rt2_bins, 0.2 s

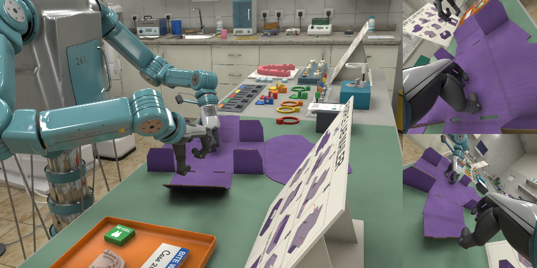R 479 -249 926, 11 19 -98, 48 85 22, 25, tips 17 19 107, 16 74 107, 6 44 74. L 463 55 839, 1 -1 -100, -38 92 -1, 24, tips 17 -20 106, 16 -74 107, 6 -44 74. Base. Camera 642 -1048 1300, -17 92 -34, 99 17 -5

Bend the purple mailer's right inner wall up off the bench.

0 111 140 143 125 130 137 189 128 128 128 128 128 128 128 128 128 128 128 148 128 128 128 179 128 128 128 128 128 128 128 128 128 128 128 128
